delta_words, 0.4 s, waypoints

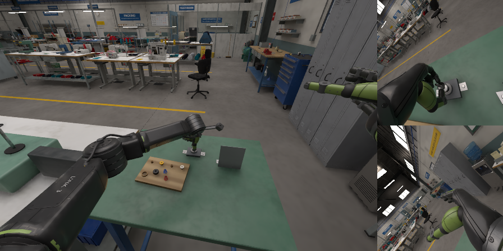R 292 89 305, -32 -2 95, 94 -11 32, 96, tips 15 -12 123, 21 106 124, 4 106 125, -13 107 122, -28 104 102. L 22 489 572, -2 100 2, 10 3 -99, 9, tips 18 -30 107, 18 -63 108, 6 -45 64, -10 -42 57, -22 -41 52. Base. Camera 537, 0 54 84, 100 0 0

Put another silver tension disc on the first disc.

R right 0 tipaway 0 L down 11 close 4t499498498i501504499m500500500r500501500l500500501 B500500500
